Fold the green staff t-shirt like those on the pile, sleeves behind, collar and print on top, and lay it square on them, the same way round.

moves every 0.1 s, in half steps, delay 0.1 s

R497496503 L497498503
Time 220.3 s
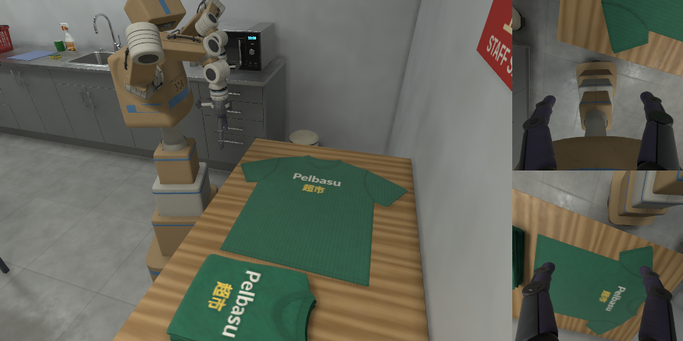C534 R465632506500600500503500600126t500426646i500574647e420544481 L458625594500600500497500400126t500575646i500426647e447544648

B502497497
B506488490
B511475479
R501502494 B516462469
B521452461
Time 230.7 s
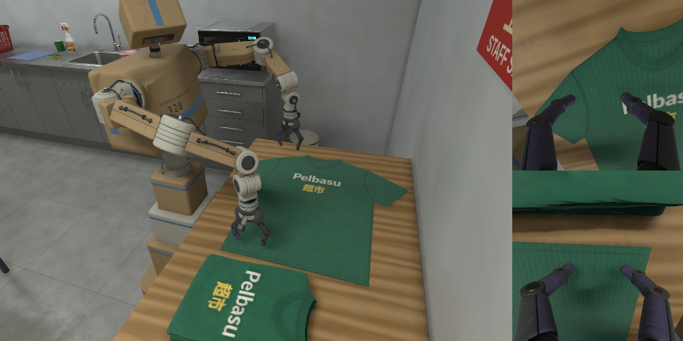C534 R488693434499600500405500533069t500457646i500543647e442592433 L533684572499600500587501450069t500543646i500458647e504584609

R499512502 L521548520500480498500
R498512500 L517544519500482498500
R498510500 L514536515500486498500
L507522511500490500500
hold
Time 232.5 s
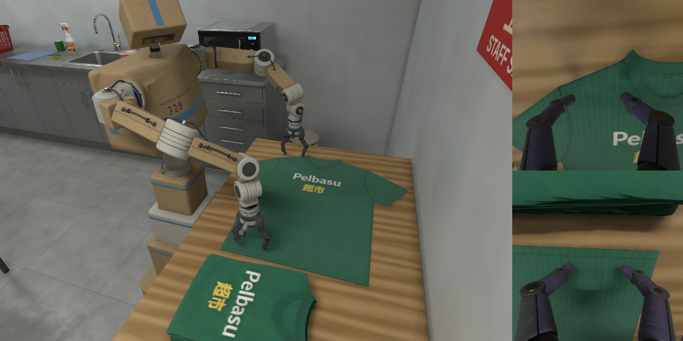C534 R489698433500600500406500533069t500457646i500543647e443595434 L538697578500600500595500467069t500543646i500458647e503595607

R497518503 L498520500
R497518503 L498520500
R497518503 L496518501501500498500
R497512503 L498512500
R496508501 L496508501
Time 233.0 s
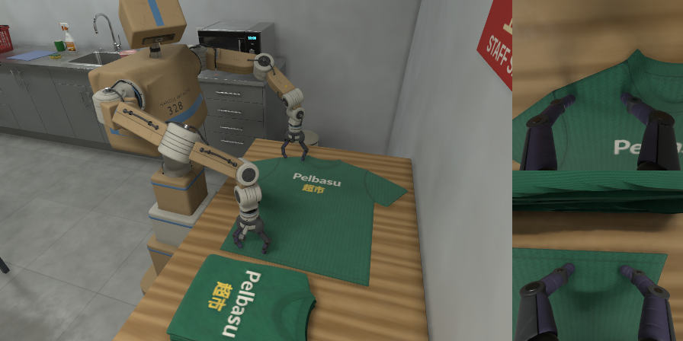C534 R489703434500600500406500533069t500457646i500543647e443599435 L539703578500600500595500467069t500543646i500458647e503599605

R496504501 L496504501
hold
Li500499500
hold
Rt500500501
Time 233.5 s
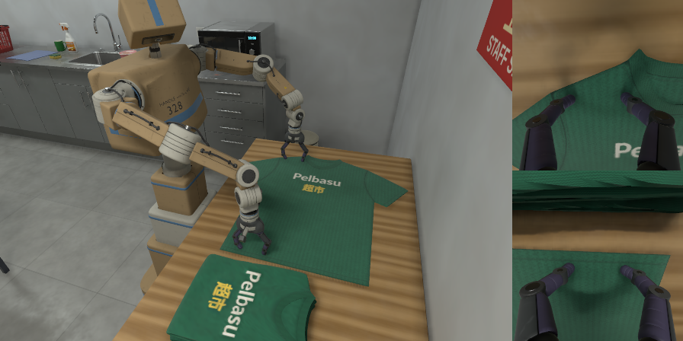C534 R489704434500600500406500533070t500456646i500543646e444600436 L539704578500600501595500467069t500543646i500457646e503600604

Ri500501501 L496500501
hold
hold
Ri500501501 Li500499501
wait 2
Rt500505500i500495501 Lt500495500i500505501
L496502501i500505500
R496502501i500495500 Lt500495500
Rt500505499i500495500 Lt500495500i500505500
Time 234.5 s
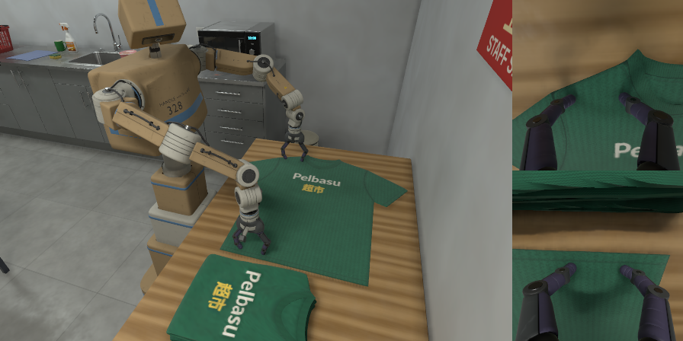C534 R489703434500600500406500533066t500460647i500542647e444600436 L539704578500600501595500467065t500540646i500459646e503600604

Rt500505499i500495500 L498500500t500495500i500505500
Rt500505500i500500501 Lt500495500i500500501
Rt500505500 Lt500495500
Rt500505500 L496502501t500495500i500499500
Rt500505500 Lt500495500
Rt500505500 Lt500495500
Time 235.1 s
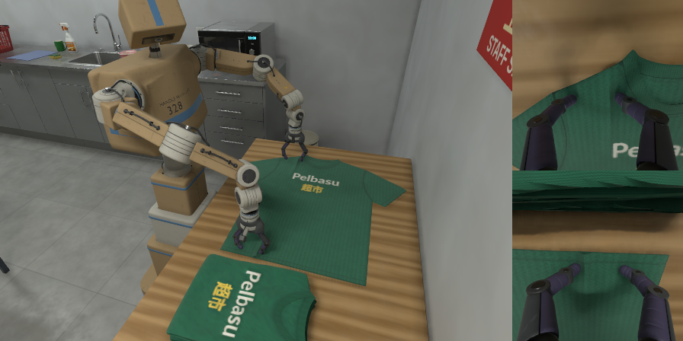C534 R489703434500600500406500533057t500467646i500541646e444600436 L539704577500600500595500467058t500534646i500460646e503600604

Rt500505500 L495500503t500495500
R496500501t500505500 Lt500495500
R496502501t500505500 L494502501t500494500
Rt500505500 Lt500494500
Rt500505500 Lt500494500
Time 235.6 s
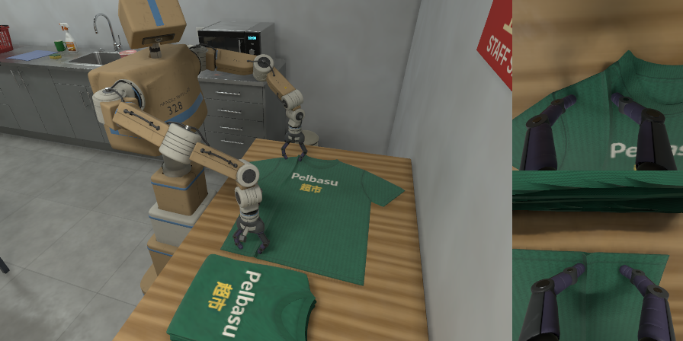C534 R489703434500600500406500533052t500473646i500542647e444600436 L539704577501600500595499467052t500528646i500459646e503600604

Rt500505500 Lt500494500
Rt500505500 Lt500494500
Rt500505500 L495502503t500494500
Rt500505500 Lt500494500
Rt500506500 Lt500494500
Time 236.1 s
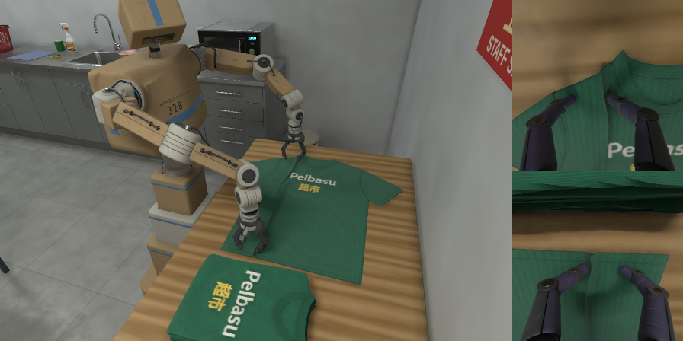C534 R489703434500600500406500533045t500480646i500542647e444600436 L539704577501600500595499467045t500521646i500459646e503600604

Rt500506500 Lt500494500
R494502501t500506500 Lt500494500
Rt500506500 Lt500494500
Rt500506500 Lt500494500
Rt500506500 Lt500494500
